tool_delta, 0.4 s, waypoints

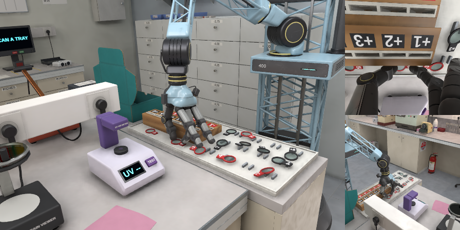R -2 392 845, -4 99 -10, 67 -5 -74, 30, tips 0 -25 176, 30 120 161, 0 28 178, -30 124 157. Camera 430, -2 35 94, 100 5 0

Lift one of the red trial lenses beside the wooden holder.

R500501500501501500471t500512497i500491507m500482496r500487510
